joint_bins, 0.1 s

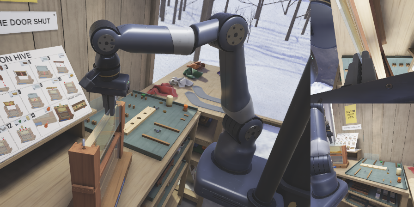R joints -44 32 58 -9 95 -65, 431 314 327, 5 -17 -98, 94 33 -1, 3. Torso joints 556. Base. Camera 80 783 639, 36 -83 -43, -89 -44 9

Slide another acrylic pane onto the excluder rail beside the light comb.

128 129 134 128 121 129 1 128 128 128 128
